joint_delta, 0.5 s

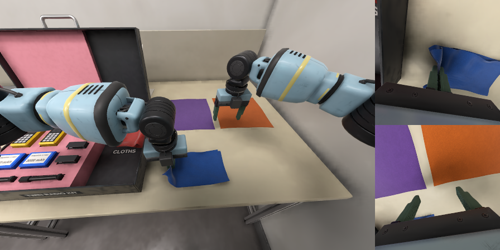R joints 126 27 -91 75 94 -91 45, 613 -165 73, 0 0 -100, 6 -100 0, 89. L joints 127 25 -98 116 92 -82 97, 418 56 33, 1 -2 -100, 12 -99 2, 3. Torso joints 338. Base. Head 0 45. Camera 218 0 421, 71 0 -71, 0 -100 0

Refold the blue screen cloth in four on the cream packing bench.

L533424531435554448509501 B500500500
